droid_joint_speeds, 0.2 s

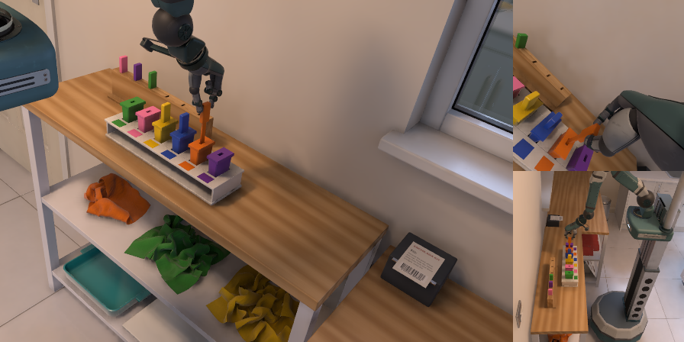R joints 3 49 126 -33 -6, 528 -17 207, 2 -7 -100, 100 3 1, 11, tips 16 29 124, 16 64 125, 7 45 62. Torso joints 936. Camera -194 -680 737, 67 46 -58, 64 -75 15

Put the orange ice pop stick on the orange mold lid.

[0.00, -0.10, 0.06, 0.04, 0.00, 0.84, -0.001, -0.025, 0.003, -0.001, 0.025, 0.003, 0.000, 0.000, 0.000, 0.001]
